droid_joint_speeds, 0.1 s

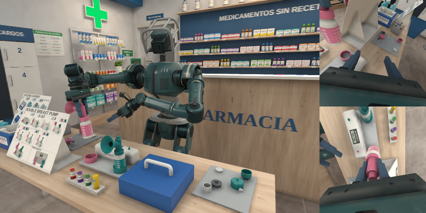R joints 87 27 -71 68 -92 103 -51, 563 -156 280, -4 13 -99, 100 4 -4, 27. L joints 61 22 -81 118 -144 47 34, 391 -135 212, 34 -79 -52, -92 -39 0, 70. Torso joints 442. Base. Camera 1165 629 522, -84 -49 -23, -50 87 -2

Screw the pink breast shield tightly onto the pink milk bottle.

[-0.13, -0.03, -0.19, 0.02, -0.18, -0.19, -2.01, 0.99, 0.00, 0.01, 0.00, 0.00, 0.01, -0.01, 0.00, 0.36, 0.000, 0.000, 0.000, 0.00]
